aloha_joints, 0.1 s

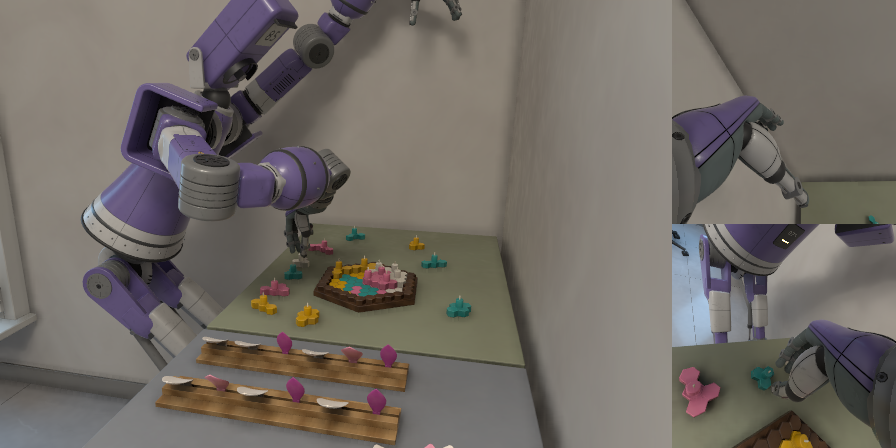R joints 99 64 -77 124 113 -76 -73, 330 -155 872, 1 0 -100, -60 80 -1, 22, tips 15 28 125, 23 65 126, 6 65 125, -10 40 66. L joints 156 7 -40 29 42 -98 30, 634 136 1399, 22 -21 -95, -96 -22 -17, 96, tips 15 12 123, 21 -106 124, 4 -106 125, -13 -107 122. Torso joints 370. Base. Camera 507 -1271 1251, -8 96 -27, 100 9 1
[2.729, 0.115, -0.692, 0.505, 0.741, -1.716, 0.529, 1.00, 0.015, 0.012, 0.123, 0.021, -0.106, 0.124, 0.004, -0.106, 0.125, -0.013, -0.107, 0.122, 1.723, 1.114, -1.351, 2.159, 1.968, -1.334, -1.268, 0.23, 0.015, 0.028, 0.125, 0.023, 0.065, 0.126, 0.006, 0.065, 0.125, -0.010, 0.040, 0.066, 0.370, 0.000, 0.000, 0.000]

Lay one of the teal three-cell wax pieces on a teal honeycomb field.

[2.729, 0.114, -0.693, 0.505, 0.741, -1.715, 0.529, 1.00, 0.015, 0.012, 0.123, 0.021, -0.106, 0.124, 0.004, -0.106, 0.125, -0.013, -0.107, 0.122, 1.685, 1.116, -1.366, 2.191, 1.940, -1.308, -1.278, 0.23, 0.015, 0.028, 0.125, 0.023, 0.065, 0.126, 0.006, 0.065, 0.125, -0.010, 0.040, 0.066, 0.370, 0.000, 0.000, 0.000]
